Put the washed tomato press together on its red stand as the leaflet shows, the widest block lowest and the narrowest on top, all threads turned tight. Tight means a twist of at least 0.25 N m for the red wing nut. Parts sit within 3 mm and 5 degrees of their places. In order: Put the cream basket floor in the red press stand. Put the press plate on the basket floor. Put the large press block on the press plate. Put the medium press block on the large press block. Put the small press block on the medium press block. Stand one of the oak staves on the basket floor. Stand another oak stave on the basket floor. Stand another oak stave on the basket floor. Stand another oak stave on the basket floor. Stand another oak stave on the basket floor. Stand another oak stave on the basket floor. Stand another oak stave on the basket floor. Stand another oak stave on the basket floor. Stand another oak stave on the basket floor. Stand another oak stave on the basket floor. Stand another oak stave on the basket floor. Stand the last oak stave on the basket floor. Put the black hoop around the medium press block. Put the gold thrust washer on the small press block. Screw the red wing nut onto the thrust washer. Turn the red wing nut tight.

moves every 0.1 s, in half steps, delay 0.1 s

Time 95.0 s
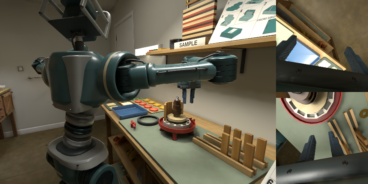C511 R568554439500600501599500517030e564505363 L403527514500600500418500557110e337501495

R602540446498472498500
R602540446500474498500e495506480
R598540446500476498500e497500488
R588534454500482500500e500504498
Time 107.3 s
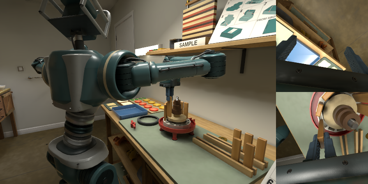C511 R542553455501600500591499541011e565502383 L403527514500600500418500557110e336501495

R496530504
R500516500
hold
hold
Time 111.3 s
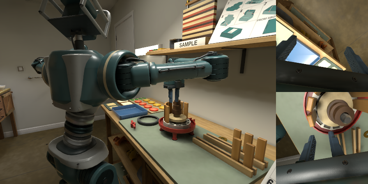C511 R548554451501600501591499541030e565503375 L403527514500600500418500557110e336501495

R599520430500498500500
R601526430
R601528432500498500500
R599530432
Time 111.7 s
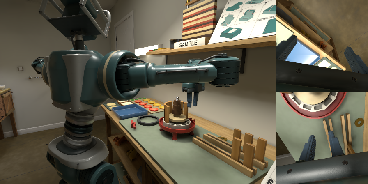C511 R573557435500600501591499542030e563506359 L403527514500600500418500557110e336501495

R599530432498498498500
R599530432498496498500
R599530434
R591528438
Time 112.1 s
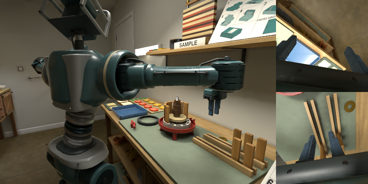C511 R592563422500600501590499543030e561509352 L403527514500600500418500557110e336501495

R578524447
R558516460
R537510476e504496506
R518504489e502496502
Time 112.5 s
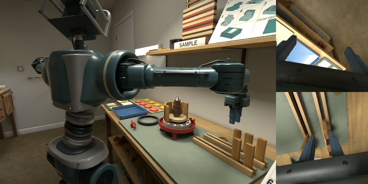C511 R611569409500600500590499544030e561510352 L403527514500600500418500557110e336501495

Re500498500
hold
R500500502
hold
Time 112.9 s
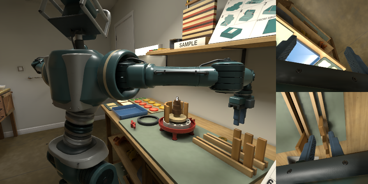C511 R614570407501600500590499544030e561509353 L403527514500600500418500557110e336500495

R500510500
R500526502502498502500
R500542502
R498554502
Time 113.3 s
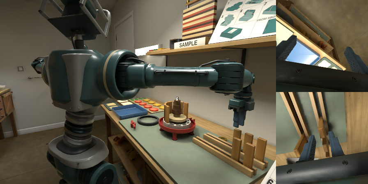C511 R614572408500600501589499545030e561510353 L403527514500600500418500557110e336500495

R498548500
R500534500500500500470
R500516500
R500506500
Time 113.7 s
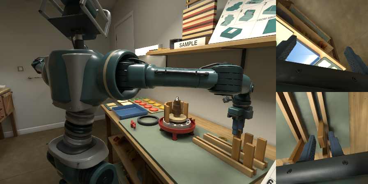C511 R614582408500600501589500545030e562512354 L403527514500600500418500557110e336500495

hold
hold
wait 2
R500490500
R500476500
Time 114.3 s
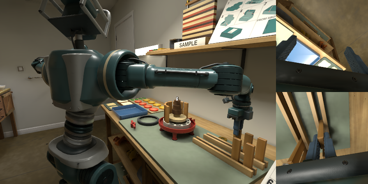C511 R614583408500600501589500545011e562512355 L403527514500600500418500557110e336500495

R500456502
R496438506500502500500
R481432525500506500500
R462436552500512500500
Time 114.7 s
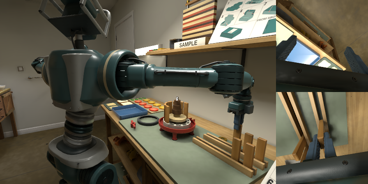C511 R614574408500600501590499544011e561511353 L403527514500600500418500557110e336500495

R447444578500520500500e509482526 Le502500500
R436452593500528500500
R430458599498534500500
R430460601498534500500
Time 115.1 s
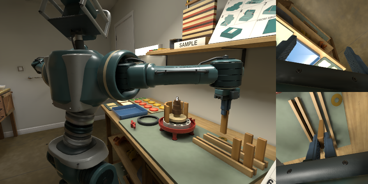C511 R603561423501600501595499531011e563507358 L403527514500600500418500557110e336500495

R430464603500534500500
R428468603502536500500
R430480599500534500500e505484578
R434492595500528500500e501486580
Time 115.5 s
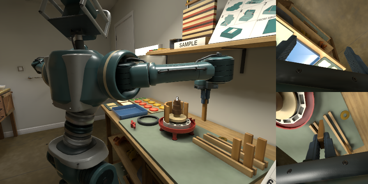C511 R587554445501600501600499506011e565505372 L403527514500600500418500557110e336500495

R449512574500520500500e497494562
R466532549502512500500
R483536523
R494532508
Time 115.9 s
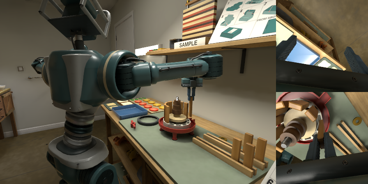C511 R575555461501600501600499490011e565503386 L403527514500600500418500557110e336501495

R500520500
hold
hold
R500500500
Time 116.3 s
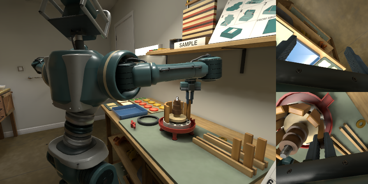C511 R575560462501600501599499490011e565505386 L403527514500600500418500557110e336501495

R500504502
R500508502
R498510502
R498510502500502500500
R500510500
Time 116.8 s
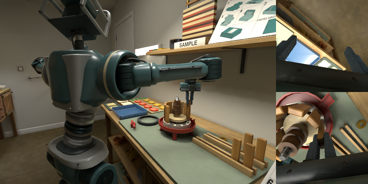C511 R575561462501600501599499490011e565506387 L403527514500600500418500557110e336501495

R500510500
R500510500
R500510500
R500510500
